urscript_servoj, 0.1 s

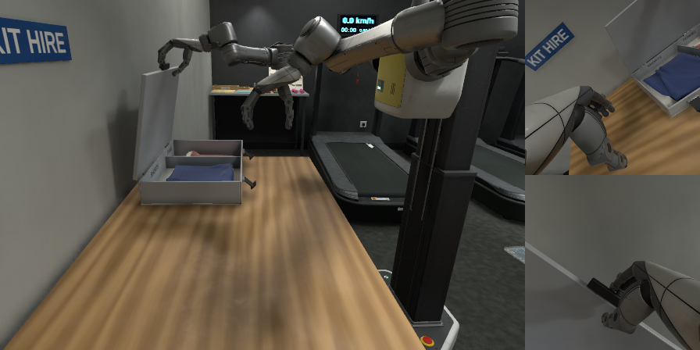R joints 74 44 -64 86 20 -59 73, 878 -147 413, 54 0 -84, 84 0 54, 32, tips 15 27 134, 25 74 136, 7 75 135, -11 75 131. L joints 68 87 -72 142 51 -68 81, 546 285 304, 0 0 -100, -100 1 0, 81, tips 11 -3 134, 25 -100 135, 6 -100 135, -11 -100 132. Torso joints 788. Base. Camera 617 1154 479, -6 -94 -34, -100 6 2
servoj([1.2939, 0.7621, -1.1092, 1.4989, 0.3451, -1.0363, 1.2731]) # right
rq_move(177) # right
set_thumb([0.015, 0.027, 0.134]) # right
set_index([0.025, 0.074, 0.136]) # right
set_middle([0.007, 0.075, 0.135]) # right
set_ring([-0.011, 0.075, 0.131]) # right
servoj([1.1848, 1.5201, -1.2643, 2.4768, 0.8860, -1.1865, 1.4186]) # left
rq_move(56) # left
set_thumb([0.011, -0.003, 0.134]) # left
set_index([0.025, -0.100, 0.135]) # left
set_middle([0.006, -0.100, 0.135]) # left
set_ring([-0.011, -0.100, 0.132]) # left
set_torso([0.788])
set_base([0.000, 0.000, 0.0000])

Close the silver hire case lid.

servoj([1.2609, 0.7933, -1.0965, 1.6037, 0.3210, -1.0962, 1.2986]) # right
set_thumb([0.014, 0.026, 0.134]) # right
set_index([0.025, 0.074, 0.135]) # right
set_ring([-0.011, 0.075, 0.132]) # right
servoj([1.1848, 1.5196, -1.2644, 2.4768, 0.8855, -1.1874, 1.4188]) # left
rq_move(57) # left
set_thumb([0.010, -0.003, 0.134]) # left
set_index([0.025, -0.099, 0.135]) # left
set_middle([0.007, -0.100, 0.136]) # left
set_base([0.000, 0.000, 0.0001])
